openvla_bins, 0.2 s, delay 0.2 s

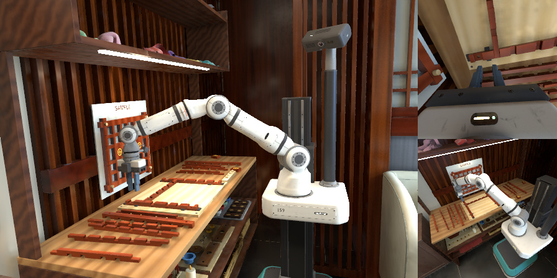R -310 202 1246, 5 99 16, 91 2 -41, 22. Base. Camera 455, -5 -99 -15

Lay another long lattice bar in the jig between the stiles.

128 128 128 128 128 128 51 143 128 126
